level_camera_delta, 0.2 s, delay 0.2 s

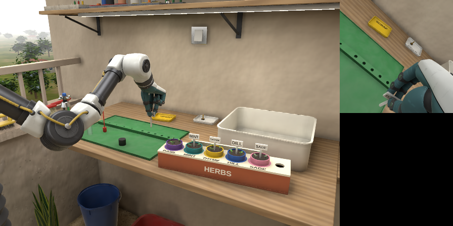R -75 322 982, 0 100 0, 44 0 90, 0, tips 15 39 124, 24 54 126, 6 54 125, -10 43 56, -22 42 51. Base. Camera 479, 0 31 95, 100 1 0

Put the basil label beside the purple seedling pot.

R565488415500496500500t501509497i499496499m500496498r500500500l500500500 B500500500
